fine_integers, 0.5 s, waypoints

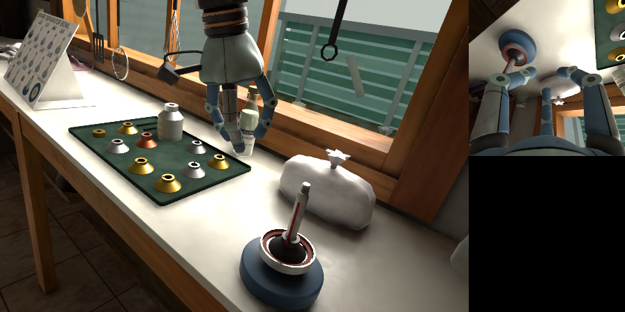R 493 -43 192, 30 -3 -95, 44 89 11, 39, tips 0 -28 147, 23 14 147, -24 14 147. Base. Camera 326 -442 351, 34 84 -41, 94 -30 16
49292,-4313,19245,6597,27598,554,3879,0,-2770,14725,2330,1365,14689,-2391,1354,14671,0,0,0

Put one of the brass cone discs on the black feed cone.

42225,8038,11507,15349,26534,884,3854,0,-2776,14722,2344,1364,14684,-2401,1352,14666,-5,-3,-1
